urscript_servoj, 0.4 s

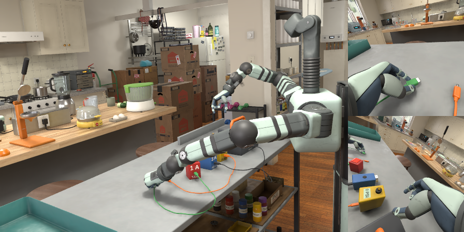R joints 154 76 53 114 66 -17 -42, 455 -300 230, -4 36 -93, 100 8 -1, 29, tips 12 11 104, 13 68 106, 5 37 62, -9 34 56. L joints 95 38 57 67 10 -7 -22, 693 198 27, 13 -63 -76, -98 -20 0, 5, tips 13 -28 104, 14 -52 105, 6 -38 53, -8 -36 47. Torso joints 690. Base. Camera 303 1437 573, 22 -96 -20, -98 -21 -7
servoj([2.6912, 1.3186, 0.9267, 1.9850, 1.1460, -0.3027, -0.7406]) # right
rq_move(164) # right
set_thumb([0.012, 0.011, 0.104]) # right
set_index([0.013, 0.068, 0.106]) # right
set_middle([0.005, 0.037, 0.062]) # right
set_ring([-0.009, 0.034, 0.056]) # right
servoj([1.6548, 0.6626, 0.9874, 1.1623, 0.1734, -0.1284, -0.3832]) # left
rq_move(241) # left
set_thumb([0.013, -0.028, 0.104]) # left
set_index([0.014, -0.052, 0.105]) # left
set_middle([0.006, -0.038, 0.053]) # left
set_ring([-0.008, -0.036, 0.047]) # left
set_torso([0.690])
set_base([0.000, 0.000, 0.0000])

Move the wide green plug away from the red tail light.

rq_move(163) # right
set_thumb([0.013, 0.011, 0.105]) # right
servoj([1.6152, 0.6230, 0.9926, 1.0913, 0.1749, -0.0780, -0.3381]) # left
rq_move(255) # left
set_thumb([0.015, -0.044, 0.098]) # left
set_index([0.016, -0.036, 0.099]) # left
set_middle([0.006, -0.038, 0.052]) # left
set_base([0.000, 0.000, -0.0001])
